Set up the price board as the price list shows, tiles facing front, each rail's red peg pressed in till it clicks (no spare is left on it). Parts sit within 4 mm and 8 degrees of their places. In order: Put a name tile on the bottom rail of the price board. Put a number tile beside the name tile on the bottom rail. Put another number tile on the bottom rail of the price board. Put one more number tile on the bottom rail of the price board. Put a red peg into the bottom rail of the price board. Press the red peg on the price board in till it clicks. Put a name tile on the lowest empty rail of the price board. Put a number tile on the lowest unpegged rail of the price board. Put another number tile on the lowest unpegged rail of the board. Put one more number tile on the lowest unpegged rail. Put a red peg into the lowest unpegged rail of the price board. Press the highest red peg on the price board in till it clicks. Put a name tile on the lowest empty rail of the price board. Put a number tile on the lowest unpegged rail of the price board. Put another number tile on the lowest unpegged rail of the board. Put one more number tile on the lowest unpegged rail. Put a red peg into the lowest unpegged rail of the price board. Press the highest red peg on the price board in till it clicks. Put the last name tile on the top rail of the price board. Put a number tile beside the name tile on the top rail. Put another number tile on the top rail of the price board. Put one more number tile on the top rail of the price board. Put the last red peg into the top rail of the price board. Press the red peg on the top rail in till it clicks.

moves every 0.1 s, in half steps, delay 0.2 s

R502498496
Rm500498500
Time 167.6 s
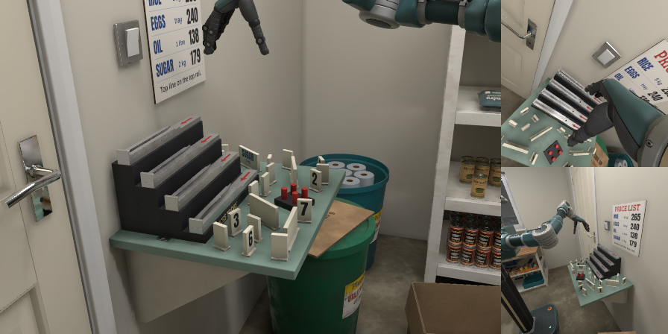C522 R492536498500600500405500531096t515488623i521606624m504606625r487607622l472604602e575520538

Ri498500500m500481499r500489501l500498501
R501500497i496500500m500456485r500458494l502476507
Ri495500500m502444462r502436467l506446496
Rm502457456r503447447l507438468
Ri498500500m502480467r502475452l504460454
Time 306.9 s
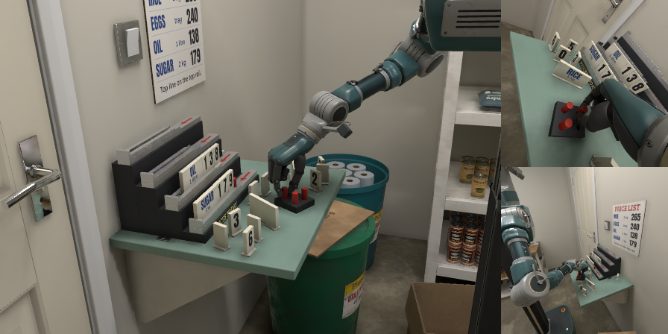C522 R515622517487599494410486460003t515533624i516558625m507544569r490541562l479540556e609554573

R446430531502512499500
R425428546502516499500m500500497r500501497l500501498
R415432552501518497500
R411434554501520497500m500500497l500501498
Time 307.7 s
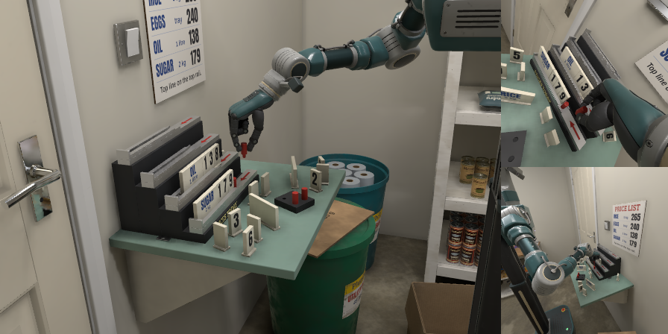C522 R488596534488599497403488479003t515533624i517558625m507544563r490541557l478541552e591550577

R458524523500510500500r500501499
R482546509
R496540500e498506492
R503524498
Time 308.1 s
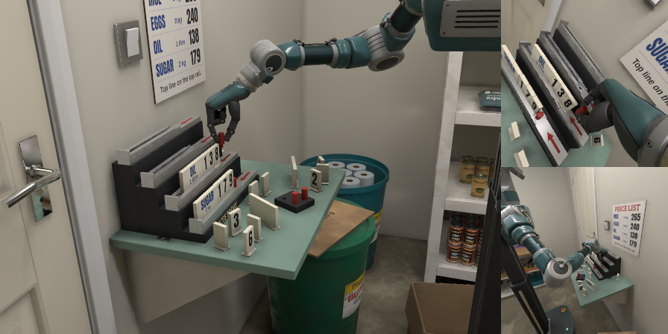C522 R477598540489599498402489487004t515533624i517558625m507545563r490543556l478542551e584552574

hold
hold
R501500497
hold
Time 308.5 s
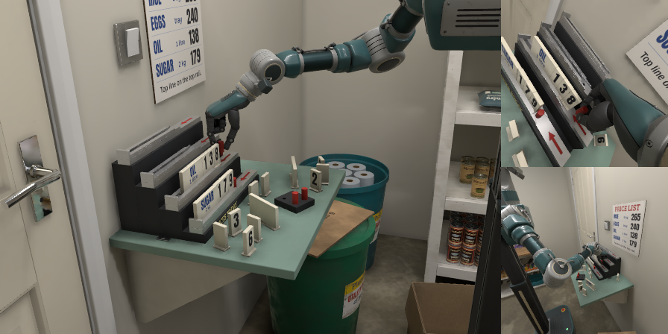C522 R477601541489599498402488487004t515533624i517558625m507545563r490543556l478542551e584552574

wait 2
R499504494501502497500
R496510486503502493500
R492510475
R487506468503502498500
R489504462
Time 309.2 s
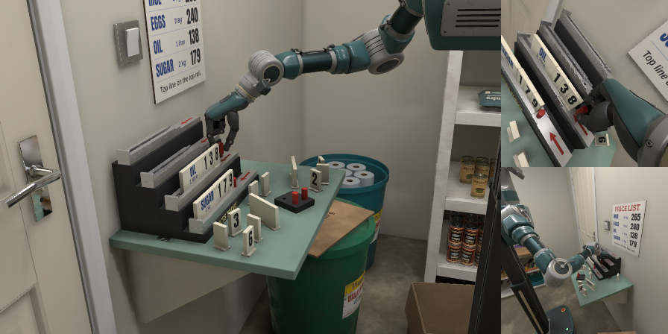C522 R477602539491600499401491488004t515533624i517558625m507545563r490543556l478542551e582553572

R488500461
R490498464t502511497
R491498470
R495498480
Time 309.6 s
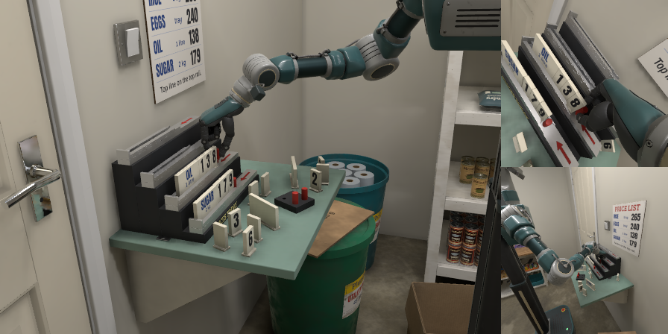C522 R474603532492600500401492488004t515533624i517558625m507545563r490543556l478542551e578557567

R496496486
hold
R501494497
R502494499
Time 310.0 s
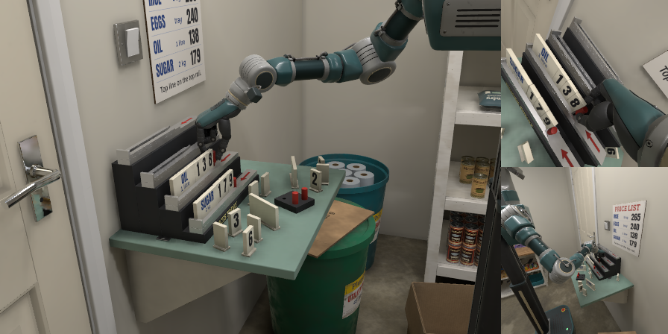C522 R473603529492600500401492488004t516533624i517558625m507545563r490543556l478542551e576557566

R503494501
hold
hold
hold
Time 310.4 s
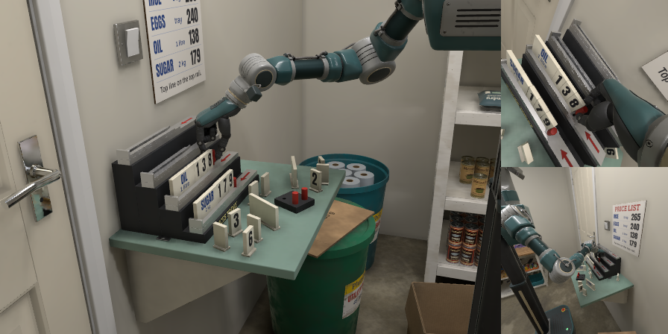C522 R473602529492600500401492488004t516533624i517558625m507545563r490543556l478542551e576557566

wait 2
R503504498498500501500t503516495i502485495
R505510497497500502500t503517494i502484494
R505510497497500502500t502518494i502483493
R502508496i503482493
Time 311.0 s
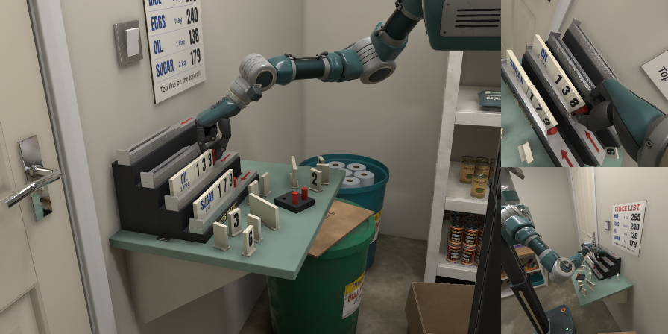C522 R473603529491600499401491488003t516533624i516558625m507545563r490543556l478542551e577557566

R501506497t502518494
R500506496
R499504498
R499504498
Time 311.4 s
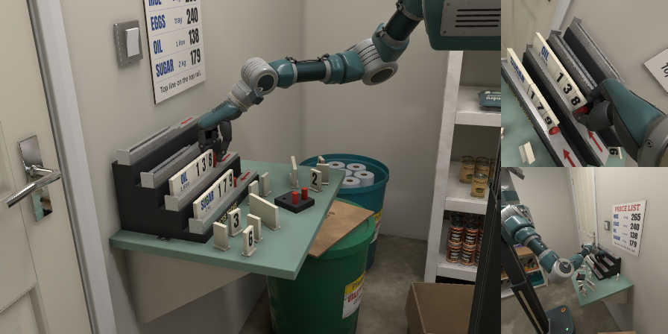C522 R473605529491600498401490489003t516534624i517558626m507545563r490543556l478542551e578558566

R500504500
R500504500
R502506499
R503508498
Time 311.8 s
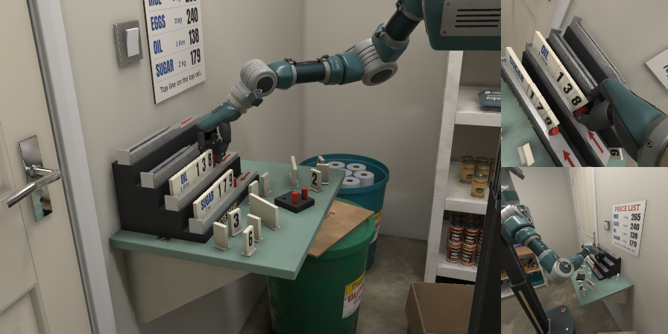C522 R473605529490600498401490488003t516534624i518558626m507545563r490543556l478542551e578558566

R505512497
R505516497
hold
R506512499
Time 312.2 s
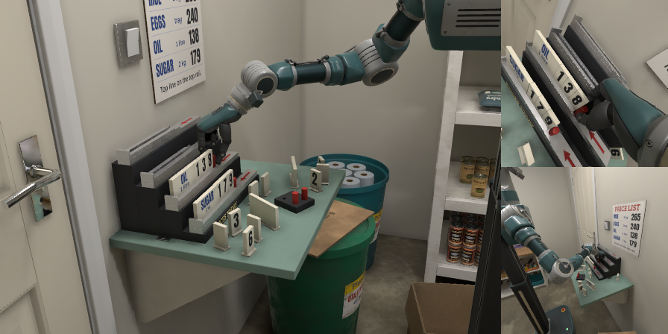C522 R473606529490599498401490488002t516534624i518558626m507545563r490543556l478542551e578558565

hold
hold
hold
R506512499t504526490i503474488
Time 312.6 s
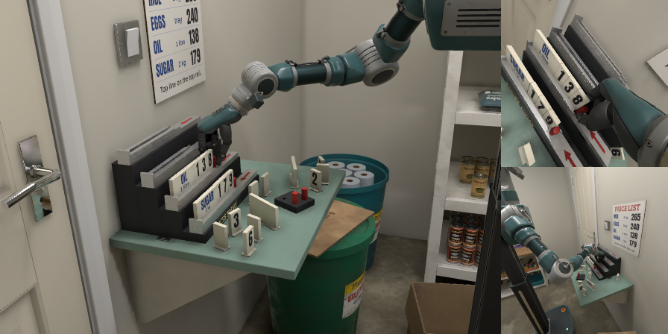C522 R473606529490599498401490488002t516534624i518558626m507545563r490543556l478542551e578558565

R506514499t504529488i504471486
R507518500t504529487i504471485
R507522500t505529487i505470485
R507524500
R507528500
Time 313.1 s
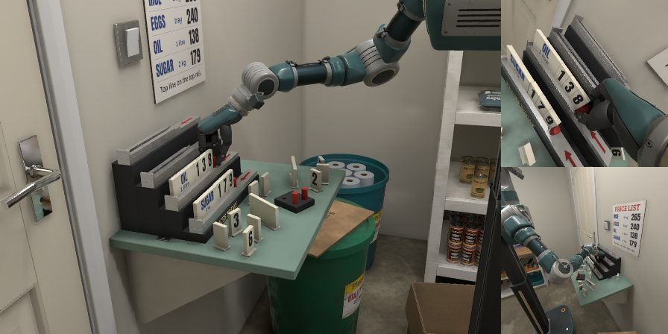C522 R473607529489599498401489488001t516535624i516558625m507545563r490543556l478542551e578559565

R507530500t503528488
R508532502
hold
hold
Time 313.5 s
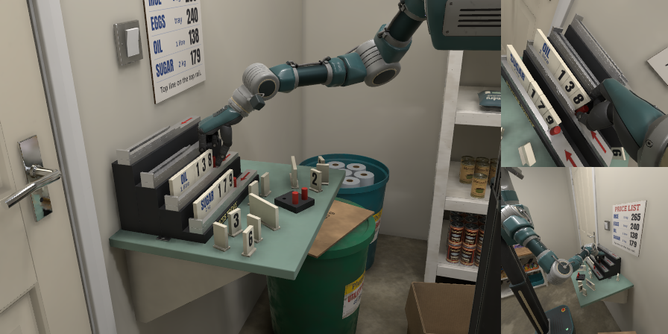C522 R473607529489599498401488488001t516536624i516558626m507545563r490543556l478542551e578559565

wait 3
R504518500501500497500t501515495i503484494
R502506499t499500500i500499500
R501504497500500500500t500499500i500501500
R501504497t500499500i499501500
Rt500499500i499502500
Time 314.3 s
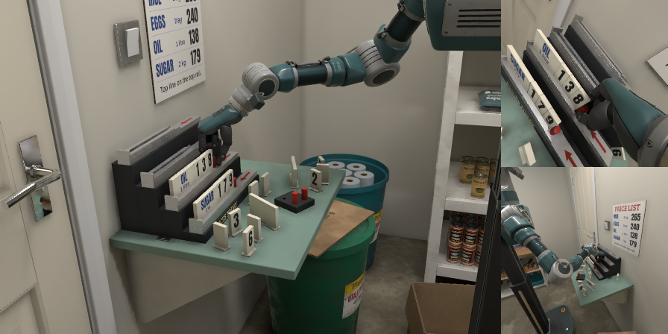C522 R473607529489599497401489488004t516533624i516559626m507545563r490543556l478542551e578559565

Rt500498500i499502500
Rt500493500i500507499m500498503r500500503l501498502
R503502498t500492500i500508499m500497505r500499504l500499503
R503492498t499491501i499508500m499499507l501498505
